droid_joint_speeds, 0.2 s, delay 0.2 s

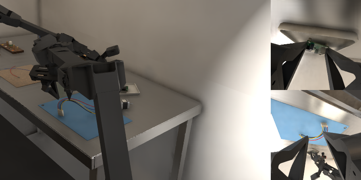R joints 75 27 68 -20 71 44, 266 33 93, 38 16 -91, -55 83 -8, 35. L joints 31 32 83 30 22 -38, 573 113 19, 51 -53 -68, 72 70 0, 39. Camera -224 -704 520, 68 61 -41, 70 -71 9

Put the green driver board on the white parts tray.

[0.00, 0.00, 0.00, 0.00, 0.00, 0.00, 0.47, -0.02, 0.00, 0.00, 0.13, 0.01, -0.18, 0.18]
